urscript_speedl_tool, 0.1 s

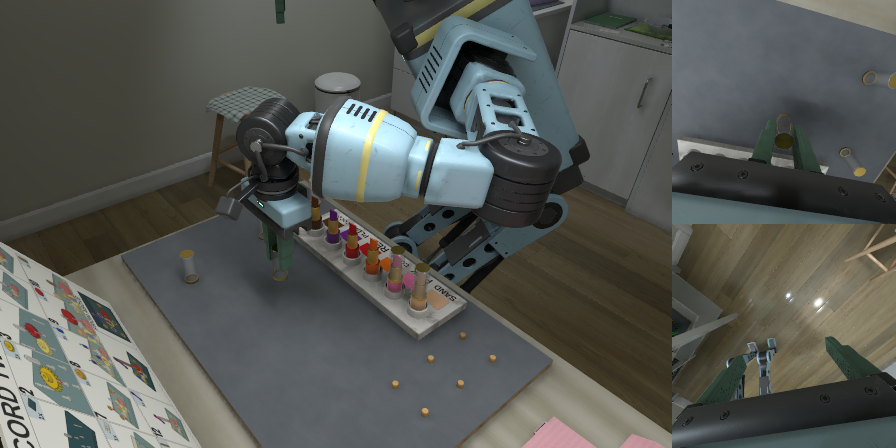R -145 369 1461, 0 100 0, -6 0 100, 110. L -84 512 618, 0 100 0, -62 0 78, 23. Base. Camera 614, 0 59 81, 100 0 0

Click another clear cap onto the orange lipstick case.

speedl(in_tool([0.000, 0.000, 0.000, 0.00, 0.00, 0.00]), a=5) # right
rq_move(0) # right
speedl(in_tool([-0.172, -0.074, -0.107, 0.00, 0.00, 0.00]), a=5) # left
rq_move(255) # left
set_base([0.000, 0.000, 0.00])
